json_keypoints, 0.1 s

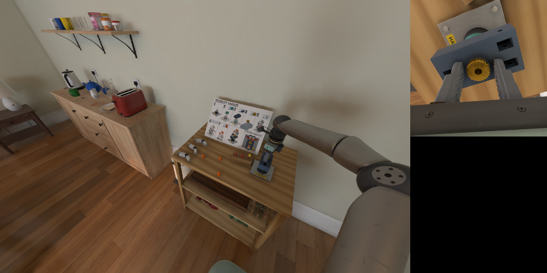R 628 156 922, 0 1 -100, 96 -27 0, 38. Base. Camera 7 193 1486, 67 39 -63, 51 -86 0
{"arm": {"points": [628.1, 155.4, 1041.8, 599.9, 164.0, 921.9, 655.7, 148.2, 921.7]}, "base": [0.0, 0.0, 0.000]}

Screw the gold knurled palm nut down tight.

{"arm": {"points": [627.8, 157.6, 1041.5, 599.5, 152.0, 921.5, 656.5, 162.7, 921.5]}, "base": [-0.2, 0.0, 0.000]}
